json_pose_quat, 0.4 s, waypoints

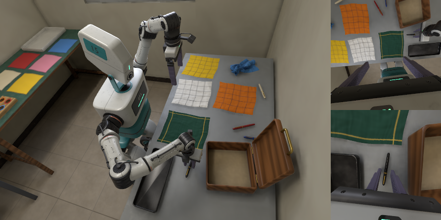R 467 -248 32, 0 0 -100, 99 -11 0, 35. L 370 49 413, 0 0 -100, 0 -100 0, 128. Base. Camera 594 -657 1052, -27 57 -77, 96 25 -15
{"right": {"position": [0.467, -0.248, 0.032], "rotation": [0.001, 0.746, 0.666, 0.000], "gripper": 0.035}, "left": {"position": [0.370, 0.049, 0.413], "rotation": [0.001, 1.000, 0.001, 0.000], "gripper": 0.128}, "base": [0.000, 0.000, 0.000]}

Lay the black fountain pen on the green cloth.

{"right": {"position": [0.466, -0.248, 0.013], "gripper": 0.032}}
